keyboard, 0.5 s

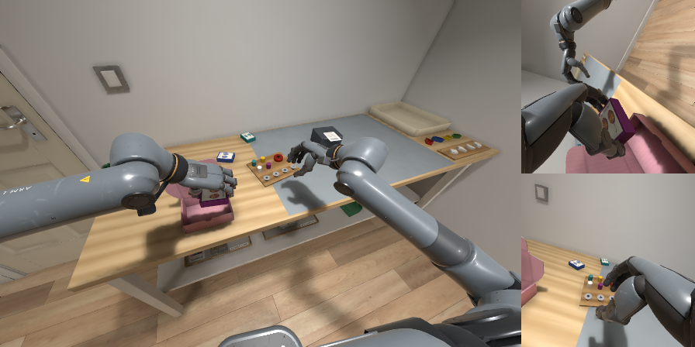R 113 373 435, -46 87 16, -17 -27 95, 39, tips 17 19 124, 26 75 125, 6 74 125, -15 75 121. L -132 379 325, -7 93 37, -98 0 -18, 73, tips 17 -1 124, 28 -90 125, 6 -91 125, -16 -85 121. Base. Head -10 43. Camera 536, 0 68 73, 100 0 0

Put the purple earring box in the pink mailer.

R> d1 L> d1 x15 B -28 -2 8.9
